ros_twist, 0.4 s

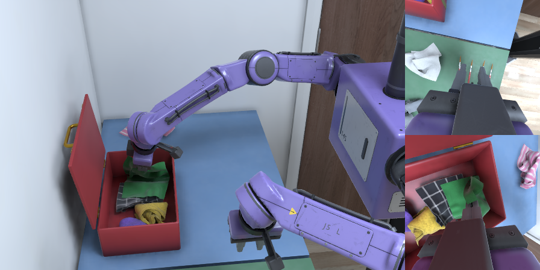R 672 -139 103, 14 -42 -90, -14 -90 40, 3. L 431 246 188, 1 -37 -93, -100 -3 0, 30. Base. Camera 560 856 890, -5 -82 -57, -100 7 -2

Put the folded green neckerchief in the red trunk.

right_twist: {linear: {x: 0.000, y: 0.043, z: -0.054}, angular: {x: -0.09, y: -0.05, z: -0.04}}
right_gripper: {position: 0.000}
left_twist: {linear: {x: 0.000, y: 0.000, z: 0.000}, angular: {x: 0.00, y: 0.00, z: 0.00}}
left_gripper: {position: 0.030}
cmd_vel: {linear: {x: 0.000, y: 0.000}, angular: {z: 0.000}}
